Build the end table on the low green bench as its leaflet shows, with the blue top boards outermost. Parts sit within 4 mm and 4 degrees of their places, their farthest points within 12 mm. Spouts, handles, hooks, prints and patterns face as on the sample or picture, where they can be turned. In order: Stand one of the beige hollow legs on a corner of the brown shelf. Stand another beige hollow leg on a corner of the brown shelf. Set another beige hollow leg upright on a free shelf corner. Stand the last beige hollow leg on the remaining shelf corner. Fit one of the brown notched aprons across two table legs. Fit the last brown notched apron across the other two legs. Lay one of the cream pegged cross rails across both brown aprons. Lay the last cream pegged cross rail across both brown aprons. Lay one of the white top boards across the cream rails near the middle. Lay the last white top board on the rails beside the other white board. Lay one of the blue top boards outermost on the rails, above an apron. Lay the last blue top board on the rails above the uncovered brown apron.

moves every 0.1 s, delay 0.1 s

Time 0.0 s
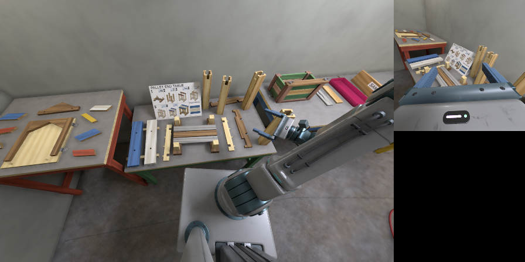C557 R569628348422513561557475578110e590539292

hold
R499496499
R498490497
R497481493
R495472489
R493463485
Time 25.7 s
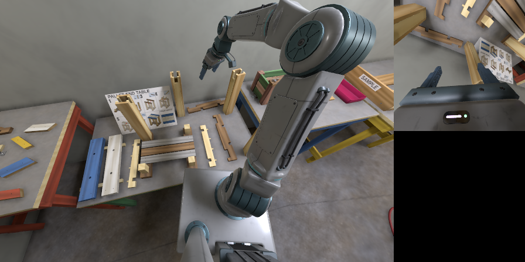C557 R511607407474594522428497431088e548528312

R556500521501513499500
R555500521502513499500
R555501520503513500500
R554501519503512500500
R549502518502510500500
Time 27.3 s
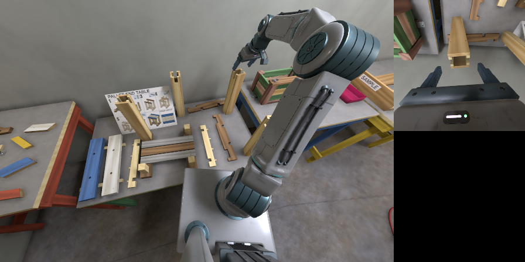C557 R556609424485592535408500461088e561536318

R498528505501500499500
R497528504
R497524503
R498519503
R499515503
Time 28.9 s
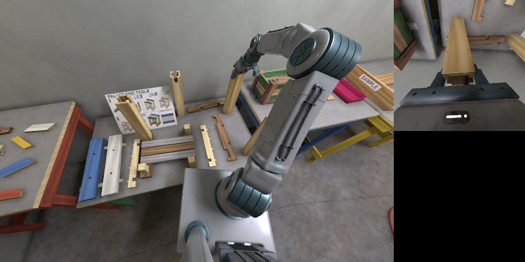C557 R554624427486592536408501461057e562540323

R500471499
R500473499
R500480499
R500490500
hold
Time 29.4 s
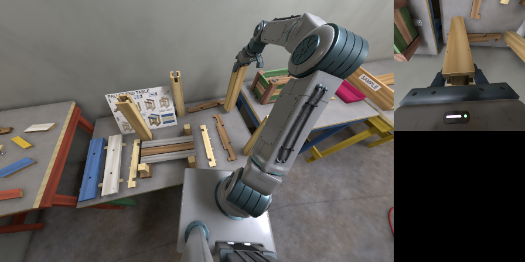C557 R554613427486592536408501461057e560537321

hold
R495494496
R488489492500501500500
R475484483500503500500
R465484476500504500500
R457484470500504499500
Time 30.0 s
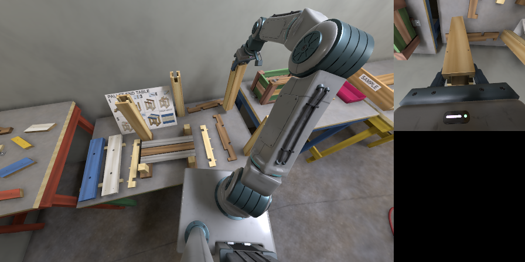C557 R548609422487592536407501464057e554531314

R454485468499504499500
R453486468499504500500
R453487467499504500500
R454487467500504500500
R453487467500504500500
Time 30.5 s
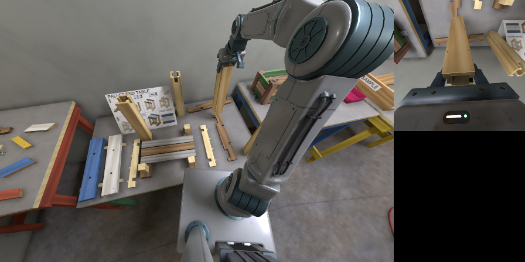C557 R527602408490593536405502470057e543523303

R453487468500504500500
R453487468499504500500
R453488467500503500500
R453488467500503500500
R453489467500503500500
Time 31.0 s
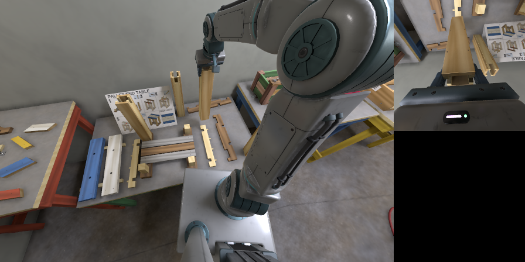C557 R503596391493593537403502477057e533518289

R453490468500503501500
R456494470501503501500
R463497474501504501500
R477506484
R491512494
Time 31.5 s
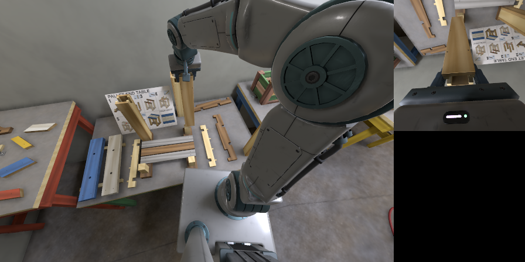C557 R480593376495592538401502483057e528516281

R499510500500500500500
hold
hold
R501499499
hold
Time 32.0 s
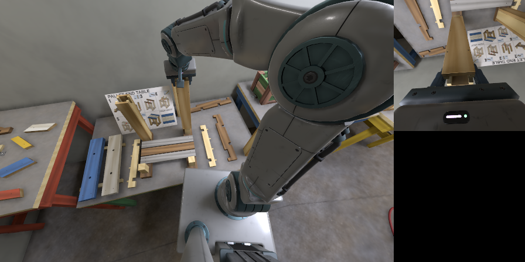C557 R478596374495592539401501484057e528517282

R501500500
R501503500
R501507499
R501510498
R501511499
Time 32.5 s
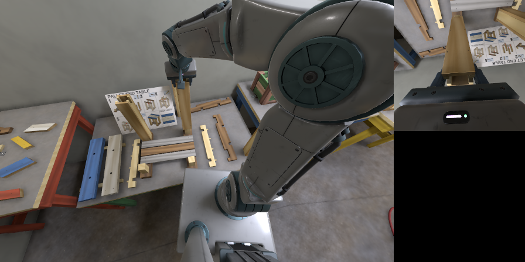C557 R478598374495592539401501484057e528517282

R501512500
R500512500
R500509499
hold
hold
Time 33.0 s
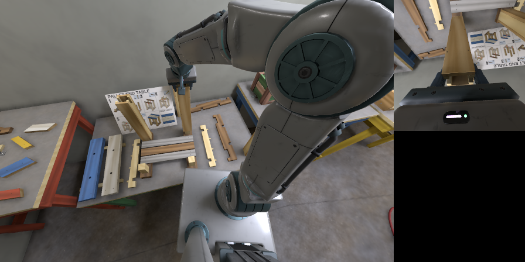C557 R478604374495592539401501484057e528517284

hold
R500506500
R500514500
R500523500
R500527500e501504516
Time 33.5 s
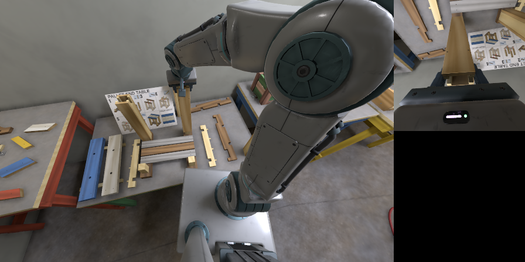C557 R478606374495592539401501484057e528517285

R500525500
R501522501
R500517500500501499500
R500514500
R502512499
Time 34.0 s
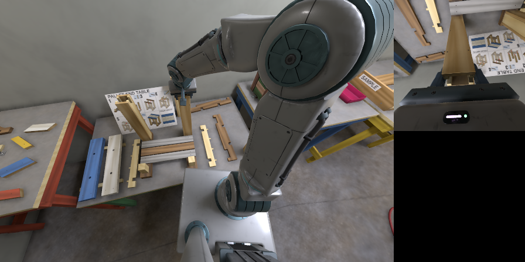C557 R478617374495592539401501484057e527519292

R502513500
hold
hold
R501508500
R501504500499500499528
